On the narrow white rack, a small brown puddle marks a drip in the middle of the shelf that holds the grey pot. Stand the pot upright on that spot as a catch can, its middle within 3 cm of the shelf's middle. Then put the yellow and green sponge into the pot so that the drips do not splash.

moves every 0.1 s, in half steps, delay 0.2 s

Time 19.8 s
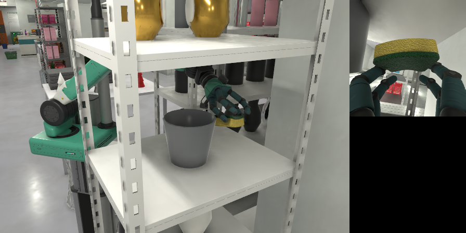C520 R547570446543545422578524558069t518455647i518541647m482533646r482467646e447530511

R450428493474524486500
R445434482474526486500
R437442470476526487500
R430456456479528485500
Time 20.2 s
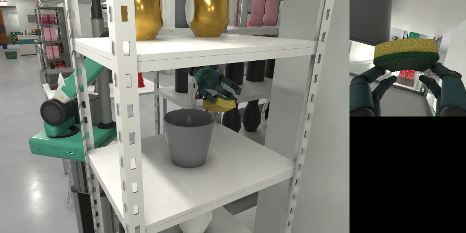C520 R537554445533525409588526539069t518455647i518541647m482533646r482467646e443524516

R426468445483530484500
R431486442489528485500
R438498446495526487500
R453508461501520488500
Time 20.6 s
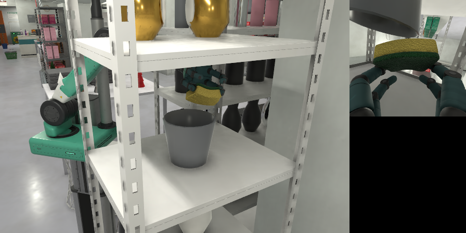C520 R522545436516509402596520518069t518455647i518541647m482533646r482467646e440522514

R471514475504512491500
R486510487503506495500
R495504495
hold
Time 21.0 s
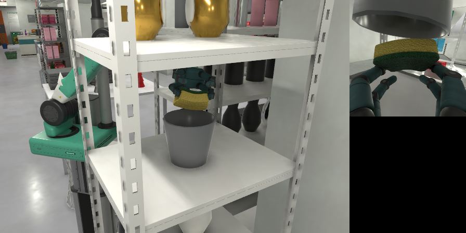C520 R513547428505509401599513506069t518455647i518541647m482533646r482467646e439522511

hold
hold
R498510498504502499500
R495520493509504496500
